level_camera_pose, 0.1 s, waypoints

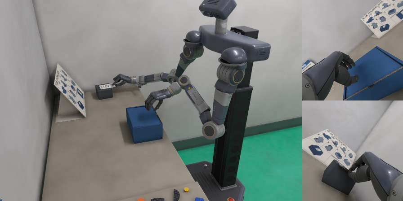R -306 755 1748, -86 47 -20, -44 -88 -18, 0, tips 16 39 124, 18 51 126, 6 44 72, -10 40 63, -21 39 57. L -12 679 1226, -40 91 -10, 89 41 19, 31, tips 15 -24 125, 21 -69 125, 4 -70 125, -12 -70 122, -28 -73 109. Base. Camera 816, -1 46 89, 100 2 0
R423689687414547480456412482000t500500500i500500500m500500500r500500500l500500500 L497670557460591490589541519031t500500500i500500500m500500500r500500500l500500500 B500500500

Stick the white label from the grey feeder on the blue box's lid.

R426687687415548480455412482000t501514494i501487494m500500497r500500498l501501498
